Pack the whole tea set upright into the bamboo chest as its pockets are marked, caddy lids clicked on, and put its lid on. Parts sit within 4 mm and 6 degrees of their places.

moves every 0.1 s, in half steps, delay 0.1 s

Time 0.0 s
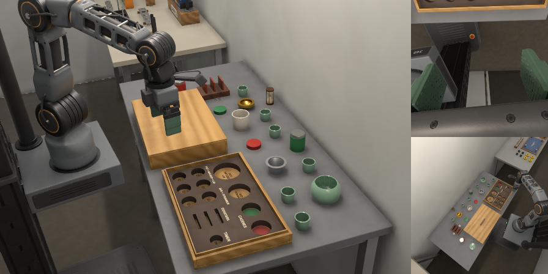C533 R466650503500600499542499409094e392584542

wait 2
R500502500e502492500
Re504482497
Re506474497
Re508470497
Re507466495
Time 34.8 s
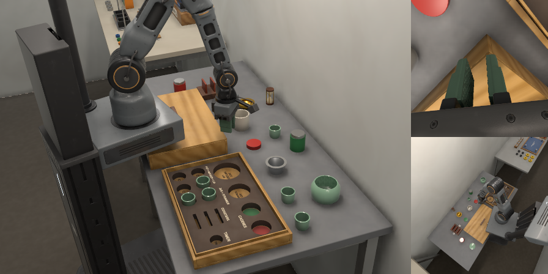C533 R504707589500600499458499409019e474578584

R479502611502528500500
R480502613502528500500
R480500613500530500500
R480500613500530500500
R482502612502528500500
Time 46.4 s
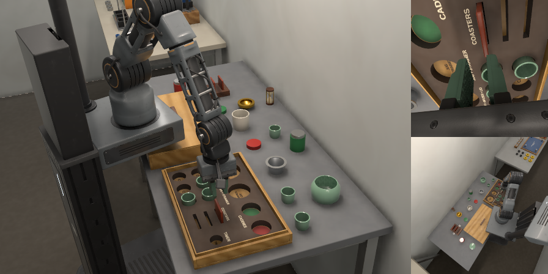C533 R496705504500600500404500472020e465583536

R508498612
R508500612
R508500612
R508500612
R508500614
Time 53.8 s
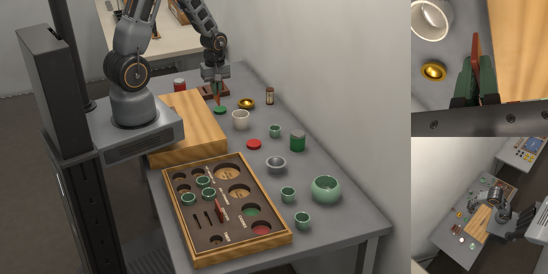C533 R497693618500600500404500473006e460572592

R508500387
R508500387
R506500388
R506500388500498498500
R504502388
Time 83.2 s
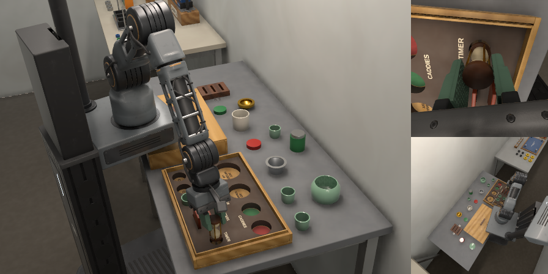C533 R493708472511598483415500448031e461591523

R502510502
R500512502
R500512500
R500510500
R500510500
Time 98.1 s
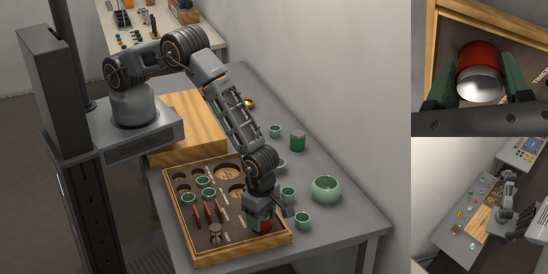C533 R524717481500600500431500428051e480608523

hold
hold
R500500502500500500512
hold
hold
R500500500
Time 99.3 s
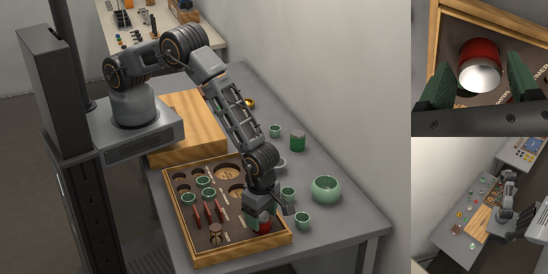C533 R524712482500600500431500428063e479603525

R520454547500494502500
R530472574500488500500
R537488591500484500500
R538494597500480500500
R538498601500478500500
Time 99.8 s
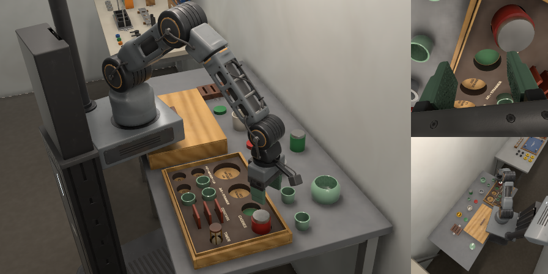C533 R530703496500600500436500423063e480596534

R540500599502478500500
R540500599502478500500
R540500599500480500500
R538500599500480500500
R538500599502478500500
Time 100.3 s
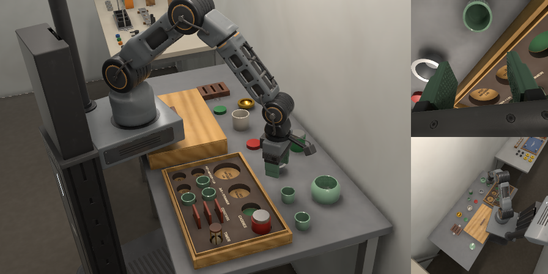C533 R540703523500600500453500412063e486593547

R540500599502478500500
R540500599500480500500
R538500601500478500500
R538500599500478500500
R540502599502480500500
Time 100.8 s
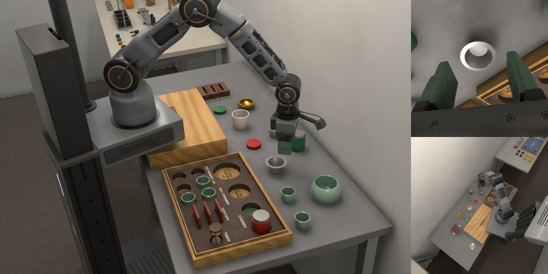C533 R550703550500600500472500404063e491594561

R540504597502480500500
R538510595500480500500
R534512588500482500500
R525518565
R515520540502496500500
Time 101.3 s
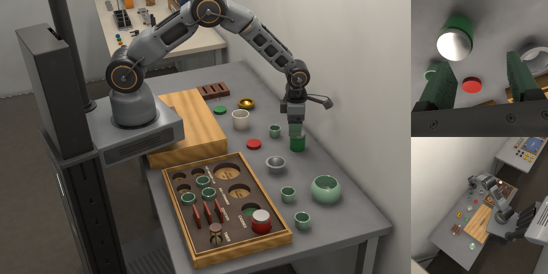C533 R560705576500600499490499401063e497599574

R507512519
R503504506
hold
hold
hold
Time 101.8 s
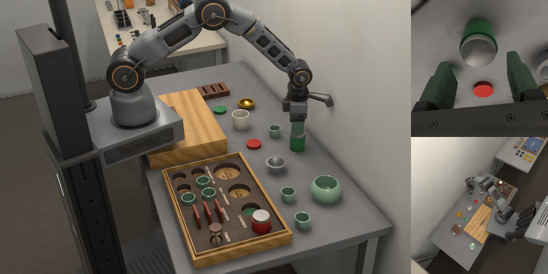C533 R562708581500600500492500400063e498602577

R506518499
R510536500
R508548501
R504550499
R500540500
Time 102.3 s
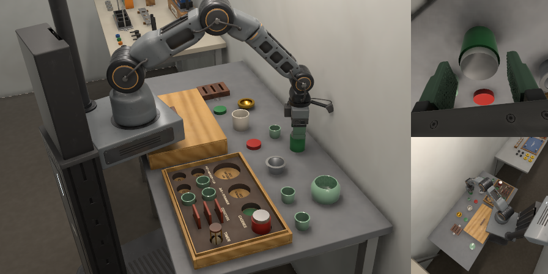C533 R563714581500600500492500400063e501607577

R500528500
R500514500
hold
hold
R500500500500500500484
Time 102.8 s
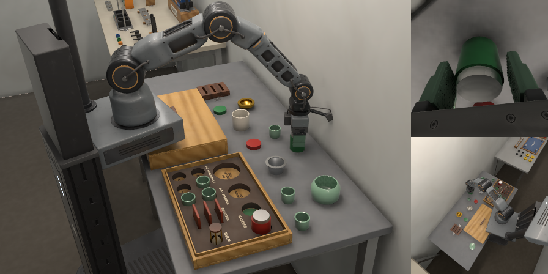C533 R564721581500600500492500400063e503612577

hold
hold
hold
hold
hold
hold
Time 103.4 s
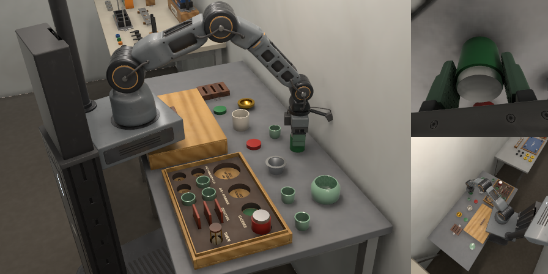C533 R564721581500600500492500400051e503612577

hold
R497474496
R494448487500502500500
R480432463500506500500
R466434439500510500500
R454446418500514500500
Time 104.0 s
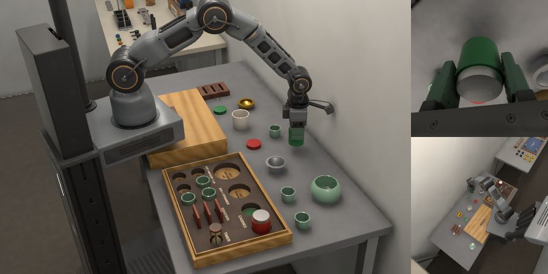C533 R560708574500600500488500401051e498601573

R447464407500516500500
R444482402498516502500
R443492400498514502500
R444496402500514500500
R444498402500516500500
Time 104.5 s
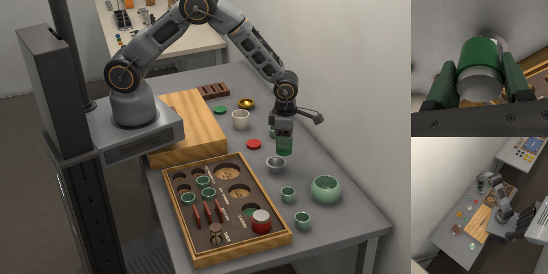C533 R547703551500600500475500403051e490592562

R443500400498516500500
R446500401498514500500
R446500401500514500500
R443500400500516500500
R444500402500516500500
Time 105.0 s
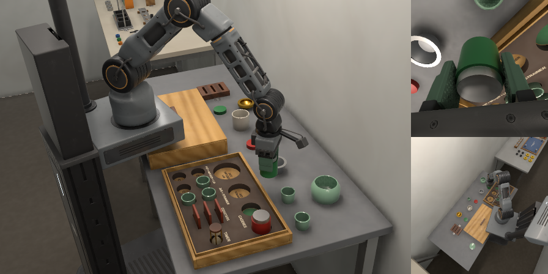C533 R530703521500600501460501408051e481589546

R446502403498514500500
R451510411498512502500
R458520426500508502500
R475532455500504500500
R491538483
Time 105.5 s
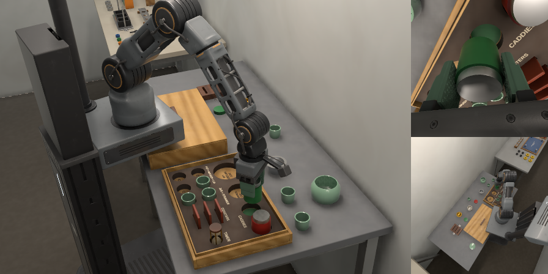C533 R519706501500600501452501412051e477591536

R500526498
hold
R500500500
hold
hold
R500504502
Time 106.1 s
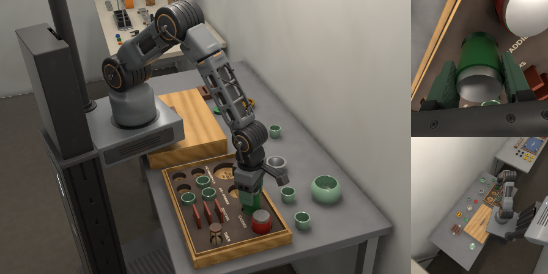C533 R519711500500600500452500412051e478595533

R498508502
R498510500
R498512500
R500512500
R500510500
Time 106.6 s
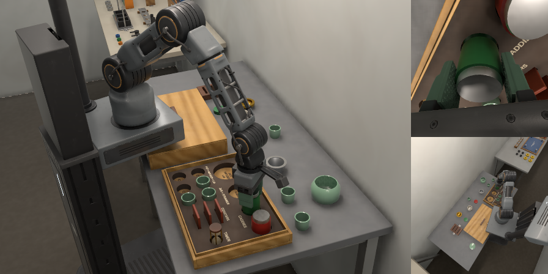C533 R518713500500600500452500412051e479596532

R500510500
R500510500
R500512500
R500512500
R500510500
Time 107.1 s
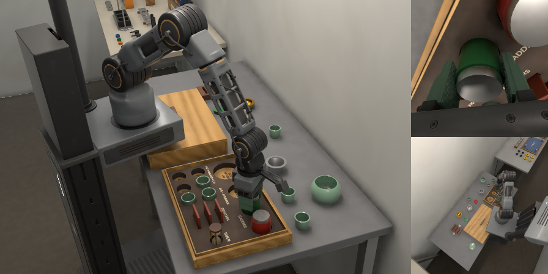C533 R518716500500600500452500412051e480598531

R500510500
R498510500
R498506500
R500502500
hold
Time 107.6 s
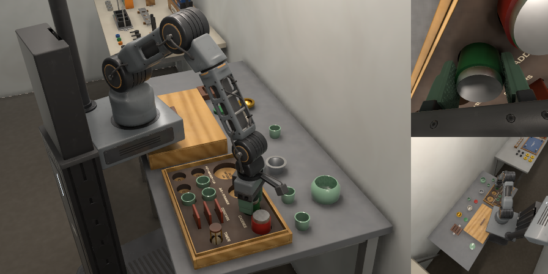C533 R518719500500600500452500412051e481600530

hold
R500500500500500500512
hold
hold
hold
hold
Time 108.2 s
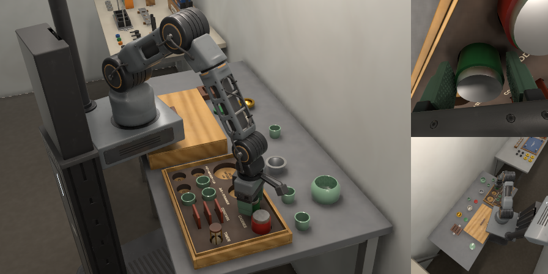C533 R518719500500600500452500412063e481600530

hold
R500476500
R500452502
R501438508
R503438520500498500500
R506452550500492500500
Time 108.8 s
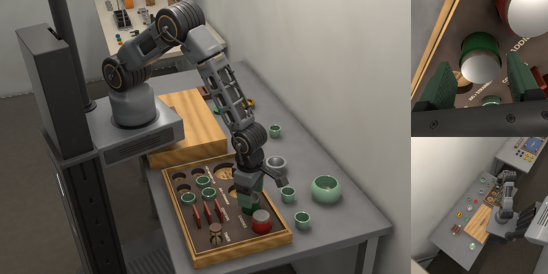C533 R518710500500600500452500412063e478594533

R507472582500486500500
R508488600500482500500
R509494604500478500500
R511498606500476500500
R511500608500476500500
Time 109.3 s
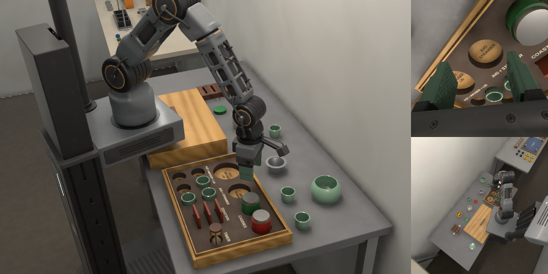C533 R520703521500600500464500407063e477585546

R509502608502476500500
R509500606502476500500
R509500606500476502500
R509502606500476502500
R511506608502476500500
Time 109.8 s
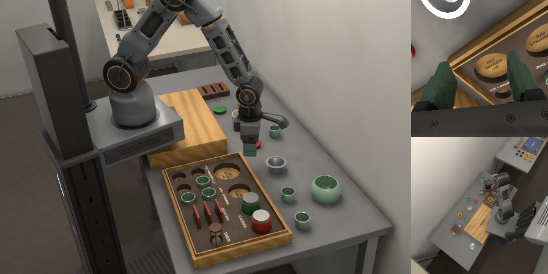C533 R522703553500600499488499401063e479581564

R511510606502476500500
R509520604502476500500
R510532600502476500500
R508550586500478500500
R507562568500482500500
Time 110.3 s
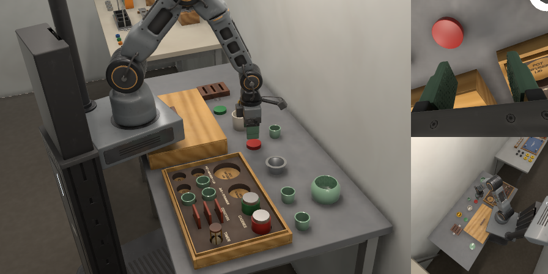C533 R524708580500600500510500401063e485586578

R505560542502488500500
R503546518
R501526504
hold
hold
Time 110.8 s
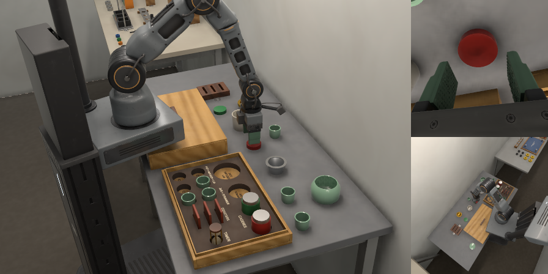C533 R525720588500600500517500402063e491593582

hold
R508520501
R515538504
R511542502
R504530501
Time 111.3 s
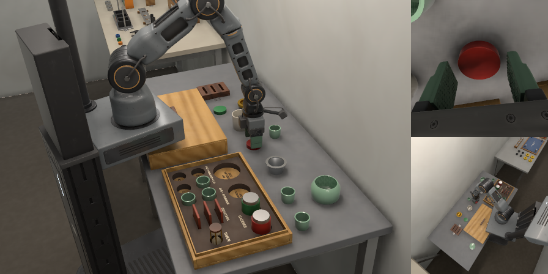C533 R527725589500600500517500402063e494597582

R500516500
hold
hold
R500500500500500500460
R500500500500500500460
R500500500500500500460
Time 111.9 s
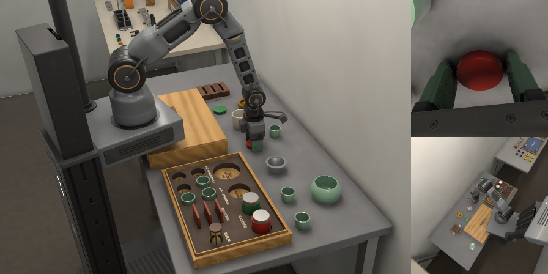C533 R527728589500600500517500402063e496600583

hold
R500500500500500500460
R500500500500500500490
R500500500500500500490
R500500500500500500490
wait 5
R500476498
R499450494
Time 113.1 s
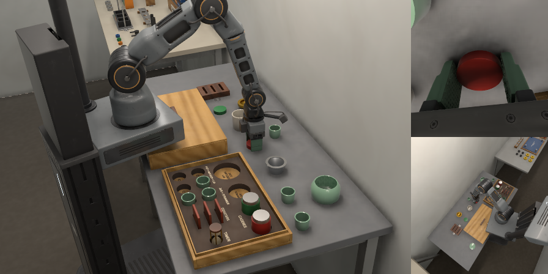C533 R527728589500600500517500402051e495599583

R499428480500508500500
R498420462500516500500
R498426439500522500500
R498440421500526500500
R497456405498526502500
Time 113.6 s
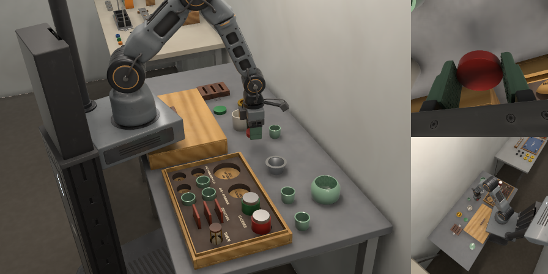C533 R527711581500600500507500400051e486587577

R496472399498526502500
R496486397500526500500
R497492395500526500500
R497498393498526500500
R495500395498526500500
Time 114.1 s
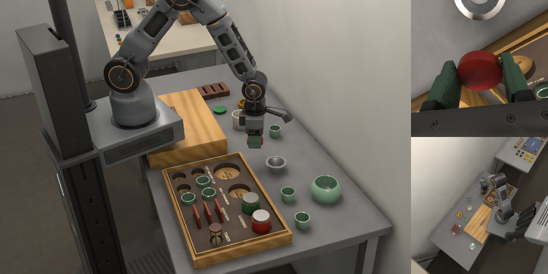C533 R526703554500600501483501402051e481583562

R495502395498526500500
R495502393498526500500
R497502395500526500500
R498500397500526500500
R495500395498526500500
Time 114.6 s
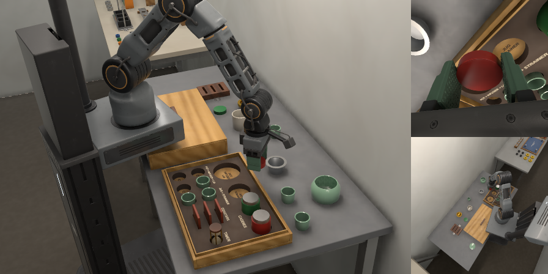C533 R525704526500600501459500409051e479586548

R495502395498526500500
R495502395500526500500
R496504397500526500500
R496508399498524500500
R497510407498520500500
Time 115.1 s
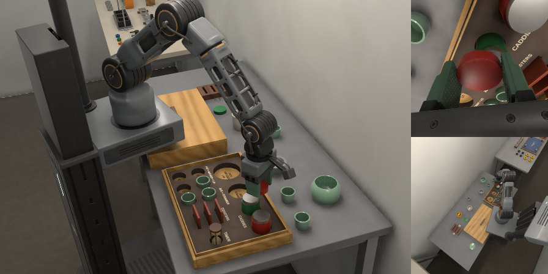C533 R524704497500600501438501421051e478594534

R497514432
R499516456500504498500
R499512480
hold
R500500500498500500500
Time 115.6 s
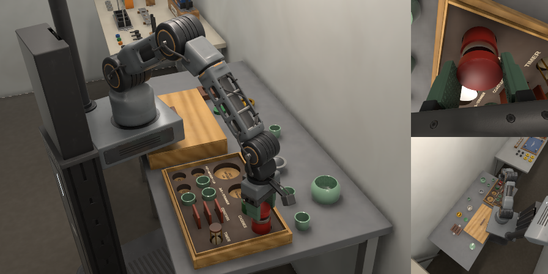C533 R524707481500600501431501428051e478602525

hold
hold
hold
R502504502
R504508501
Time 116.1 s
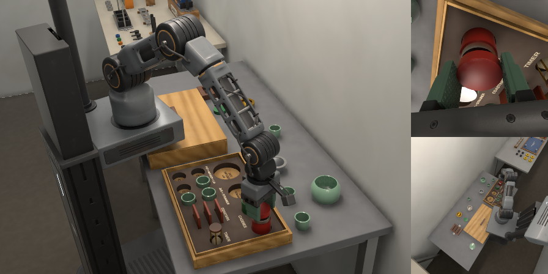C533 R524708481500600500431500428051e478602525

R502510502
R500512500
R500512500
R500512500
R500510500
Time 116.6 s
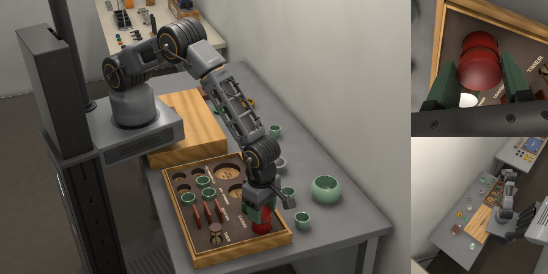C533 R524711481500600500431500428051e479604525

R500510500
R500512500
R500512500
R500512500
R500516500
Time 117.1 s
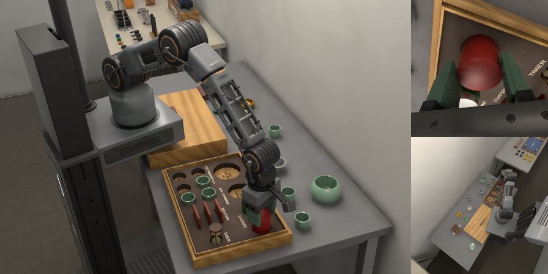C533 R524713481500600500431500428051e480606524

R500522500
R500526500
R500528502
R498530502
R498534502
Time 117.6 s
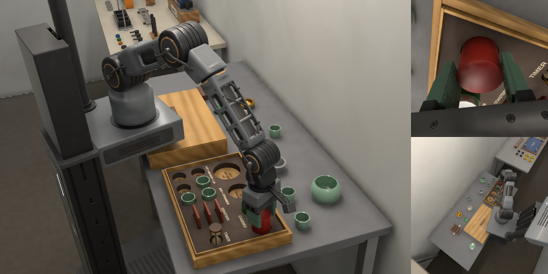C533 R524714481500600499431500428051e480606524

R498540502
R504502497500500500500
R502502500
hold
R498504502500500500500
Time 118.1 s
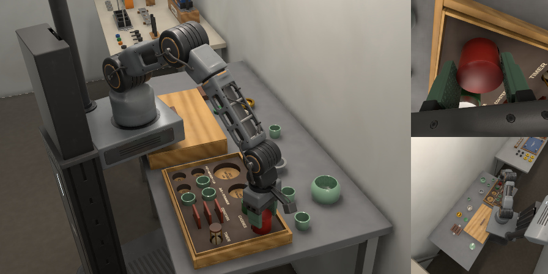C533 R525713481501600499431500428051e480606524

hold
hold
R500500500
hold
hold
hold
hold
R500500500500500500514
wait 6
